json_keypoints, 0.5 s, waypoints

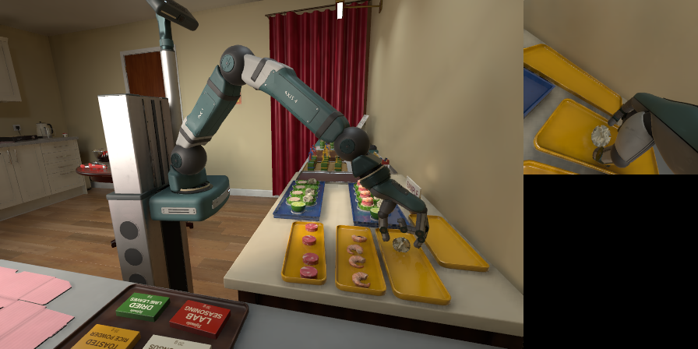R 645 -240 33, -1 0 -100, 92 -40 -1, 29, tips 15 17 124, 15 77 126, 6 44 74. Base. Camera 425 -799 314, -15 96 -23, 99 14 -4
{"arm": {"points": [646.0, -240.5, 153.4, 623.0, -230.6, 33.6, 667.7, -250.1, 33.3], "thumb": [14.7, 16.9, 124.5], "index": [15.0, 77.4, 125.8], "middle": [6.2, 43.9, 74.1]}, "base": [0.0, 0.0, 0.000]}

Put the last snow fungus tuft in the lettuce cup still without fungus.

{"arm": {"points": [645.9, -240.7, 148.3, 627.1, -232.3, 28.4, 663.7, -248.3, 28.2], "thumb": [14.7, 23.8, 124.5], "index": [15.0, 71.4, 125.8], "middle": [6.1, 44.0, 74.2]}, "base": [-0.1, 0.0, 0.000]}
